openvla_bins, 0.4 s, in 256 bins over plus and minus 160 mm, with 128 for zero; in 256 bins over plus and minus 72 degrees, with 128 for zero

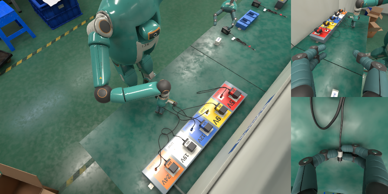R 102 67 1165, 4 51 86, -44 79 -44, 7, tips 0 -11 128, 12 12 129, -12 13 129. L 461 -430 1156, -33 94 4, -92 -33 22, 68, tips 0 43 145, 12 -42 146, -12 -42 146. Base. Camera 1841, -3 -50 -86

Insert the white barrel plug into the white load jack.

127 109 89 127 130 128 0 128 139 121 128 119 123 128 119 123 128 128 128 128 128 128 138 128 128 128 128 128 128 128 128 128 128 128 128
